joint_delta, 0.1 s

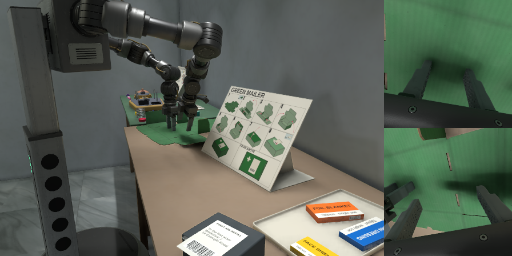R joints 77 29 -112 97 -41 -6 -21, 487 -112 853, 3 39 -92, -9 -92 -39, 85. L joints 72 1 -110 68 -65 -10 -27, 503 46 795, 0 0 -100, -10 -100 0, 50. Torso joints 826. Base. Camera -248 -1273 1200, 54 80 -26, 83 -56 -2

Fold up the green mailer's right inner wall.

R481468492460495492497500 L494496496488506502493501 B500500500
